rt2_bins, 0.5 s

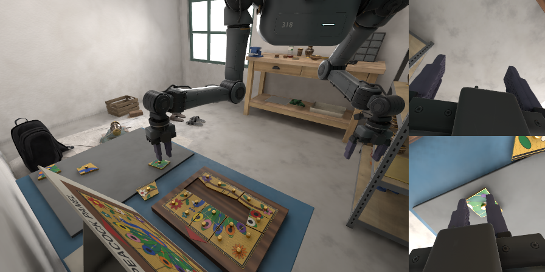R 331 -486 75, 0 1 -100, 71 -70 0, 29. L 200 275 52, 0 0 -100, 0 -100 0, 94. Base. Camera 902 -251 496, -86 -12 -49, -14 99 0

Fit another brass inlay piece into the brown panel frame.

0 116 108 125 128 128 146 177 128 128 128 128 128 128 0 128 128 128
